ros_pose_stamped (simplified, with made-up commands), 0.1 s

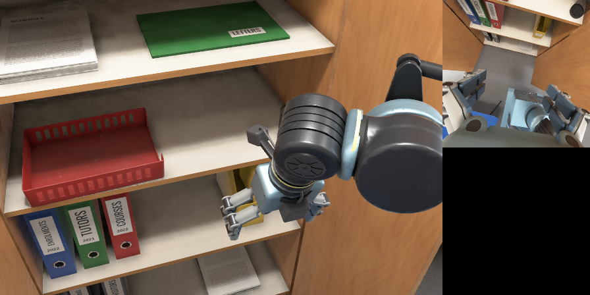R 534 271 1092, 35 0 -94, -1 -100 0, 120. Camera 107 487 1638, 73 -23 -64, -30 -95 0
pose: {position: {x: 0.5336, y: 0.2707, z: 1.0915}, orientation: {x: 0.985, y: -0.003, z: 0.175, w: 0.000}}
gripper: {position: 0.1198}

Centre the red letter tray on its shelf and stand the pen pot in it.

pose: {position: {x: 0.5875, y: 0.2856, z: 1.0827}, orientation: {x: 0.966, y: -0.004, z: 0.257, w: -0.002}}
